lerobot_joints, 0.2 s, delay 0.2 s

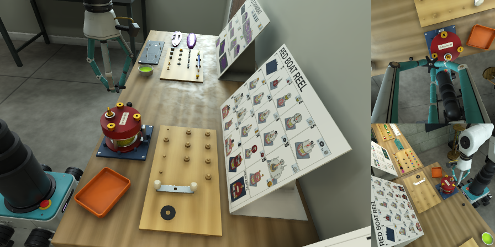R joints 120 21 -94 122 111 -83 -129, 438 49 165, 0 0 -100, -67 -74 1, 17, tips 0 -25 199, 9 5 199, -8 5 199. Torso joints 261. Base. Camera 662 -470 530, -2 73 -68, 99 8 6
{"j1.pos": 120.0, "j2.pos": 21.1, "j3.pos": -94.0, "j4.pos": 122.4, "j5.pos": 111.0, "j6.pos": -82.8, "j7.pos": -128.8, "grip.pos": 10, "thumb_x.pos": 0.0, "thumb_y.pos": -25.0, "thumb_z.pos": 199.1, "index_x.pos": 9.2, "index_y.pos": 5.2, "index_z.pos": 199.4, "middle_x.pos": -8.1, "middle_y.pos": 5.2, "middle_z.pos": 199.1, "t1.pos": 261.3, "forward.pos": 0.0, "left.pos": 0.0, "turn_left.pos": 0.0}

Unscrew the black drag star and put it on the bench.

{"j1.pos": 124.9, "j2.pos": 1.6, "j3.pos": -98.9, "j4.pos": 106.0, "j5.pos": 115.5, "j6.pos": -75.9, "j7.pos": -71.0, "grip.pos": 1, "thumb_x.pos": 0.0, "thumb_y.pos": -20.6, "thumb_z.pos": 198.1, "index_x.pos": -3.3, "index_y.pos": 2.2, "index_z.pos": 195.4, "middle_x.pos": 4.4, "middle_y.pos": 1.2, "middle_z.pos": 195.1, "t1.pos": 260.9, "forward.pos": -0.1, "left.pos": 0.0, "turn_left.pos": 0.0}
